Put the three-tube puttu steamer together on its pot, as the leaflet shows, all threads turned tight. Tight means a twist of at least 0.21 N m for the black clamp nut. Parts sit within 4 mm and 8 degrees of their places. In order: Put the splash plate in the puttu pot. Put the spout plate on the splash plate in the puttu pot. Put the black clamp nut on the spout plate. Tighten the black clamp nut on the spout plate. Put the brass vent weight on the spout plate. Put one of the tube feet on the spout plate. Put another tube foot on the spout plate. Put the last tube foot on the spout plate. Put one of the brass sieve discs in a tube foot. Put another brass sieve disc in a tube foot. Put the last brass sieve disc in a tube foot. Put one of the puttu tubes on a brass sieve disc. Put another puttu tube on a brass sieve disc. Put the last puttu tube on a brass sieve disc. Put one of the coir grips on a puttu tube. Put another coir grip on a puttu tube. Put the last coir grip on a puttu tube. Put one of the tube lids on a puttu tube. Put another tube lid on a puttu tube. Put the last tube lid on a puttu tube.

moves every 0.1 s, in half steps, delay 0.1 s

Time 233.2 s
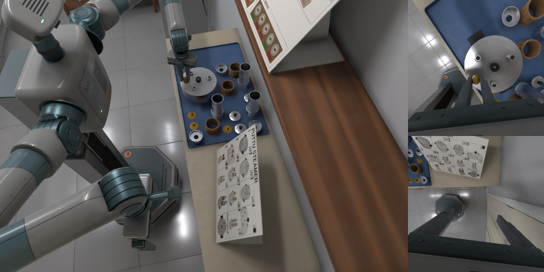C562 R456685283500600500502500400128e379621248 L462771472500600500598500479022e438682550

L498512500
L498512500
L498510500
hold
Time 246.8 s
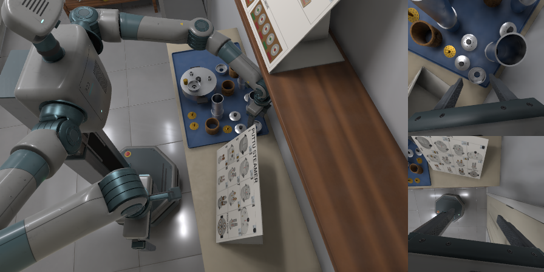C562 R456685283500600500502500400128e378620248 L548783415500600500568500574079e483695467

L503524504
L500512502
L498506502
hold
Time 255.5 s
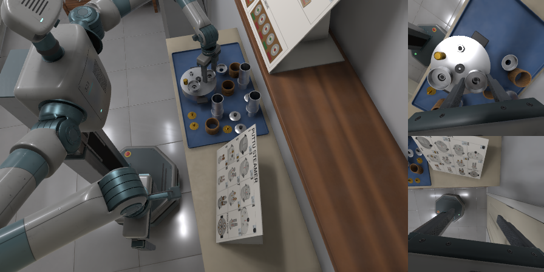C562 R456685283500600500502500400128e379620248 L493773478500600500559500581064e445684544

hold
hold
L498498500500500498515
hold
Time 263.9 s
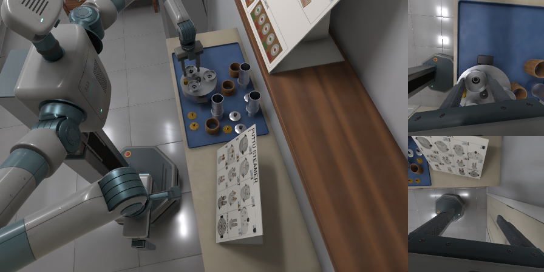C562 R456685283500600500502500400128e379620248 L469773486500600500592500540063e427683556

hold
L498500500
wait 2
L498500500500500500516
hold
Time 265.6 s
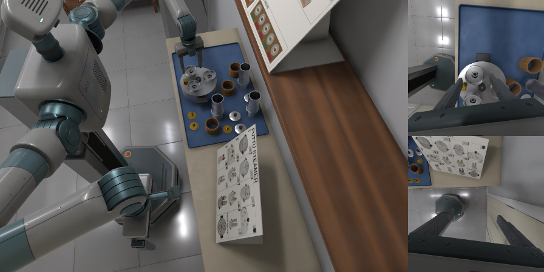C562 R456685283500600500502500400128e379620248 L472763482500600500592500539079e432679553

L557504393500512500500
L541508377500514500500e614510411
L522510372500516500500e609512403
L496516375500516500500e594518410
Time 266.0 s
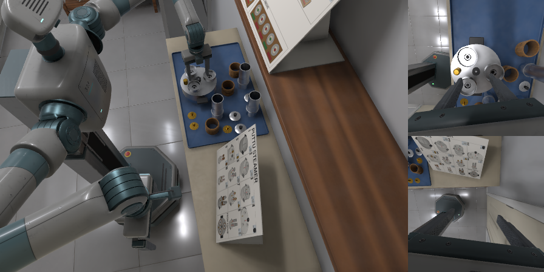C562 R456685283500600500502500400128e379620248 L481764466499600500595500533079e450680541

L475526382500514498500e580526414
L456542393498514498500e567540416
L446554403498512498500e556548423
L444564419498510500500e543556433
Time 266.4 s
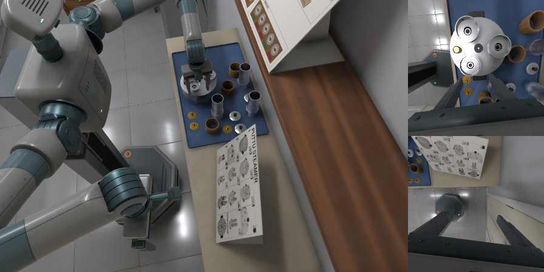C562 R456685283500600500502500400128e378620248 L478768448500600501597500525079e461685527

L448568437498508500500e532556441
L462570459
L475570477
L487560492
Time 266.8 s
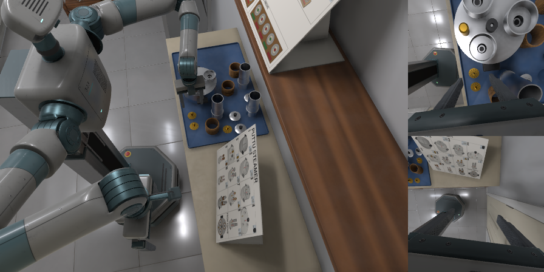C562 R456685283500600500502500400128e379620248 L471778438500600501598500521079e465692521

L492550499
L496536501
L498524500
hold
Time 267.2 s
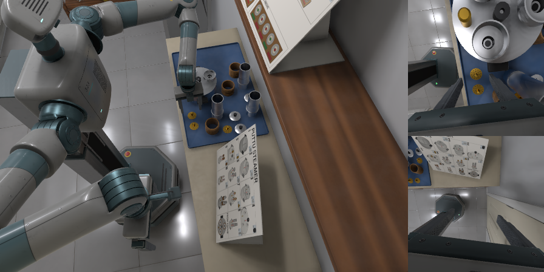C562 R456685283500600500502500400128e379620248 L469787437500600500598500521079e465698519

hold
hold
hold
hold
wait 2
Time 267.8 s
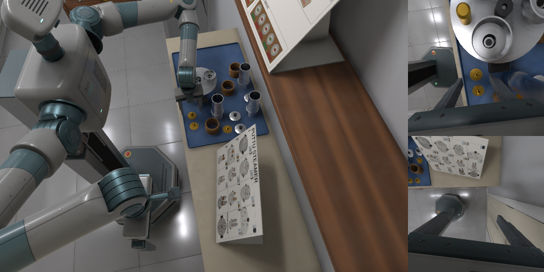C562 R456685283500600500502500400128e379620248 L469788437500600500598500521079e465699519

L499500504
hold
hold
L498498502
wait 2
L498518500500502500460
L498538500500502498460
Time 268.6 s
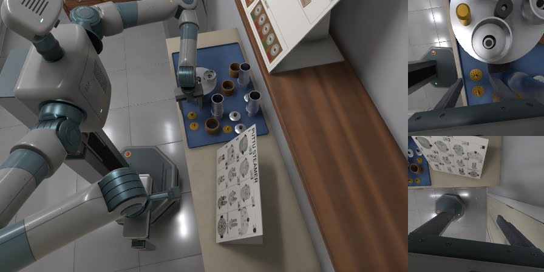C562 R456685283500600500502500400128e379620248 L470788437500600500598500521079e465699519

L498548502500502500460
L498542502500500500487
L498526502
hold
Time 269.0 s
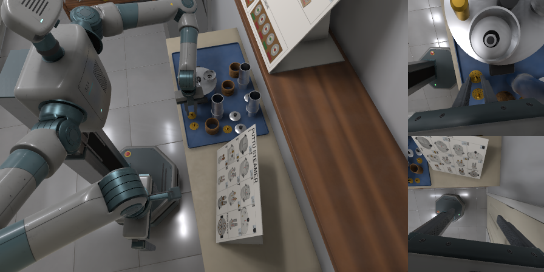C562 R456685283500600500502500400128e379620248 L470795437500600500598500520029e464703518

L498504502
hold
hold
hold
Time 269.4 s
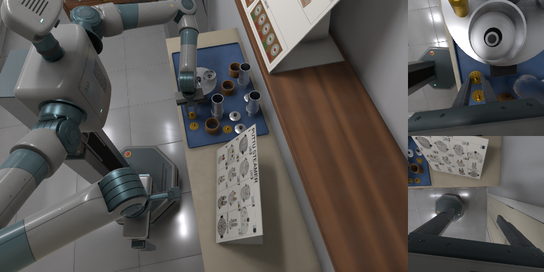C562 R456685283500600500502500400128e379620248 L470796437500600500598500520029e464704518

L498498502500500498471
hold
hold
hold
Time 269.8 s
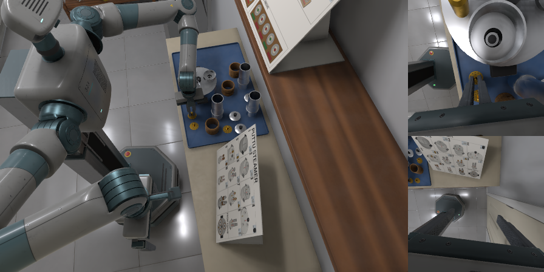C562 R456685283500600500502500400128e379620248 L470796437500600500598499520011e464704518

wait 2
L494478503
L491452507498500502500e502468512
L479422521498502502500e496448529
L467400535e488434544
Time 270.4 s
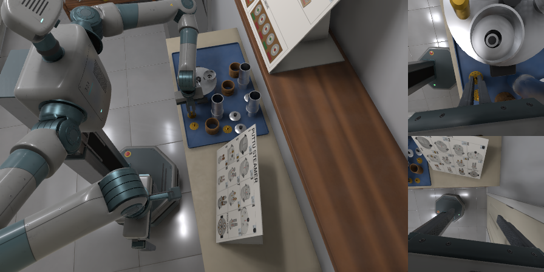C562 R456685283500600500502500400128e379620248 L469792438500600500598500520011e464700520

L455386551500504502500e478424558
L451380564
L450382576500504500500
L454390587502506500500
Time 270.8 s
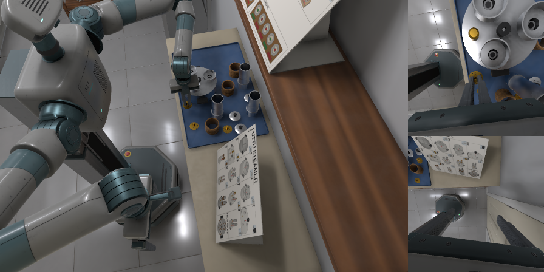C562 R456685283500600500502500400128e379620248 L463775445500600499598500519011e459689530

L462410600
L476430611502508502500
L497452622500508502500e383450602
L519464629500508502500
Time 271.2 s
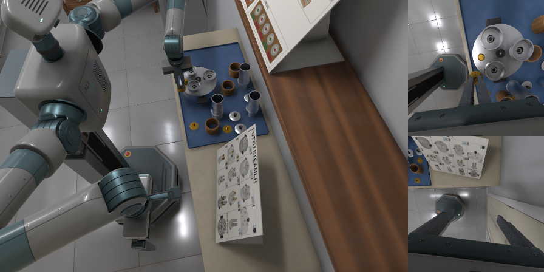C562 R456685283500600500502500400128e379620248 L458761460500600500599500515011e444679545

L538472624500506500500
L550478610500506500500
L551490590
L548502568502504500500
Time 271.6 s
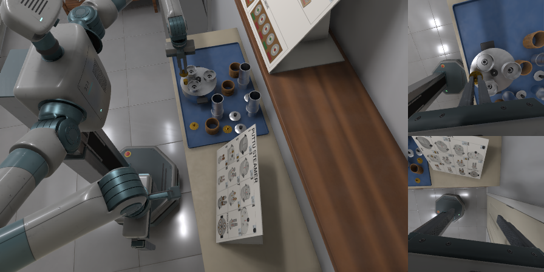C562 R456685284500600500502500400128e379620248 L463757479499600499599501511011e428675556

L535516543
L520526525
L508526511
L501522504
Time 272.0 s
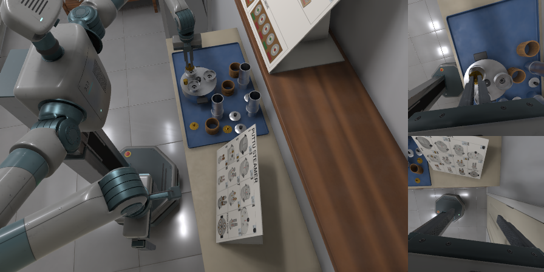C562 R456685283500600500502500400128e379620248 L469760486499600500599501510011e426676557

hold
hold
hold
hold
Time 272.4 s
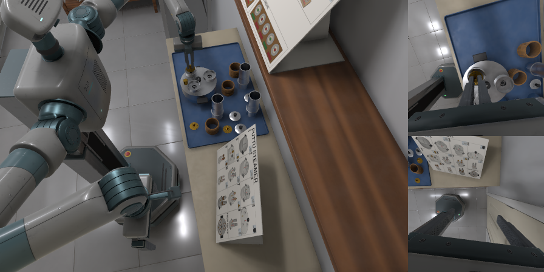C562 R456685283500600500502500400128e379620248 L469762486499600500599501510011e426677557

hold
hold
hold
L498498498
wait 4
L498502500
L498506502
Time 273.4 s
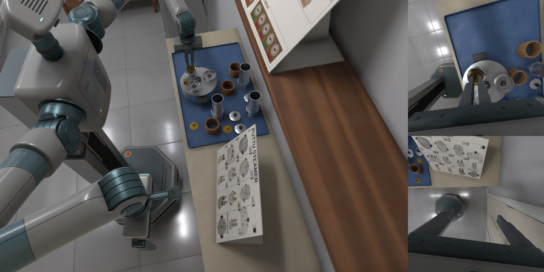C562 R456685283500600500502500400128e379620248 L469762486499600500599501510011e426677557

L500508502500500498500
L500510502
L498510500
L498512500
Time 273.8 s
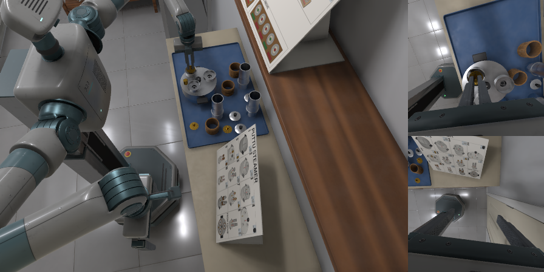C562 R456685283500600500502500400128e379620248 L469763486500600500599500510011e426678557

L498512500
L498512500
L498512500
L498510500
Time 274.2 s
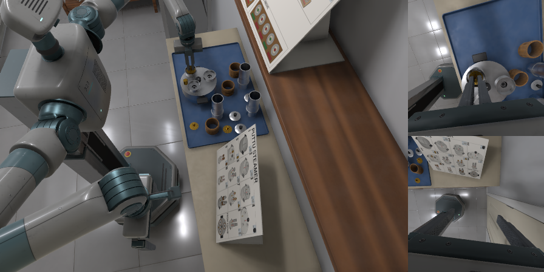C562 R456685283500600500502500400128e379620248 L469765486500600500599500510011e426679557

L498508500
hold
L498502500
hold
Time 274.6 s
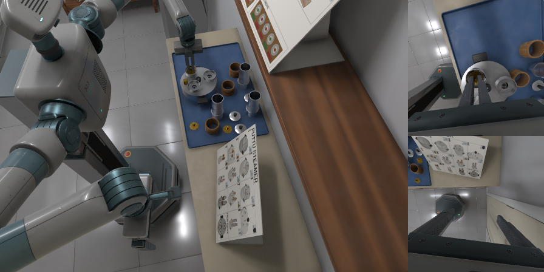C562 R456685283500600500502500400128e379620248 L469767486500600500599500510011e426679557

hold
hold
L498498500500500500517
hold
hold
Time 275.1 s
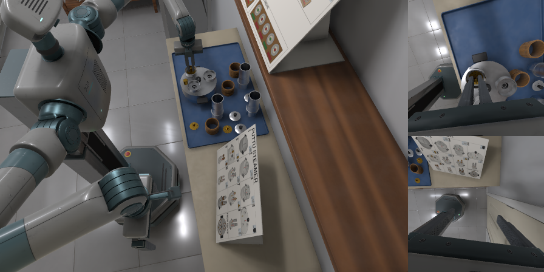C562 R456685283500600500502500400128e379620248 L469767486500600500599500510027e426679557

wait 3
L498478498
L497460494500502500500e504480499
L497450482e517472491
L499458464500504500500e534476483
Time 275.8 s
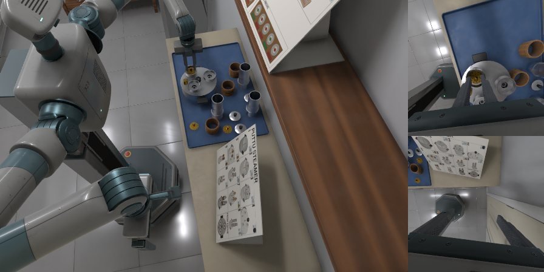C562 R456685283500600500502500400128e379620248 L469764485500600500600500510028e426677556

L500478433502506500500e565494462
L502498405502510500500e593504444
L503512382500512500500
L505520370500512500500
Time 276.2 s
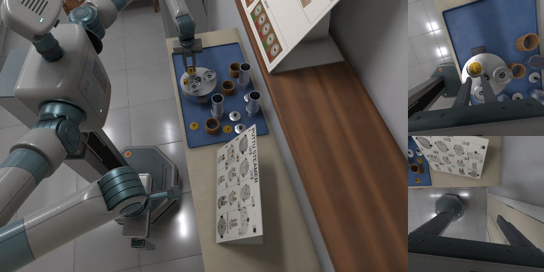C562 R456685284500600500502500400128e379620248 L470760475500600501600500506028e439677549

L503522366498512500500
L503524364498512500500
L501536368498512500500
L502546372500512500500e596540383
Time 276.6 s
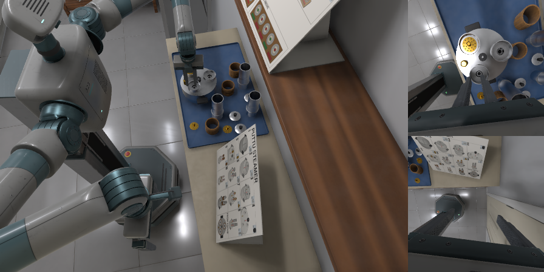C562 R456685283500600500502500400128e379621248 L471764454500600500600500500028e457681534

L501558379500512500500e584546383
L504562384500512498500e572548384
L503564393498510498500e558552395
L502560403498510498500
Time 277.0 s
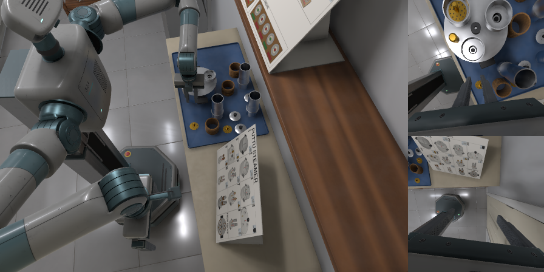C562 R456685283500600500502500400128e379620248 L472772437500600501600501494028e467686520

L501558421
L500556441498506500500
L499552464
L497544482
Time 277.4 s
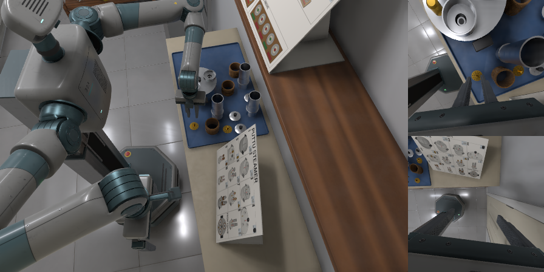C562 R456685283500600500502500400128e378620248 L473782423500600501599500489028e474696504

L499532492
L498522498
L498512500500500498500
L498506502
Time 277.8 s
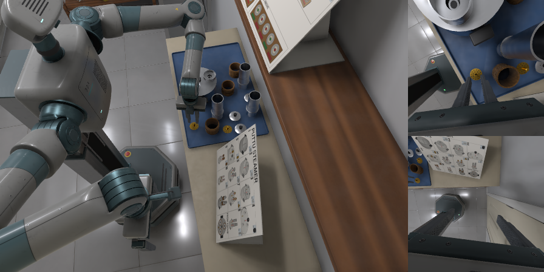C562 R456685283500600500502500400128e378620248 L473788421500600500599500489028e473699503

hold
hold
hold
hold
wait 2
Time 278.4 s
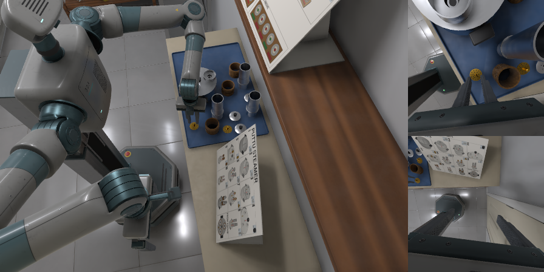C562 R456685283500600500502500400128e379620248 L473788421500600500599500489028e473699503

hold
L499498504
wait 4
L498520500
L498538500
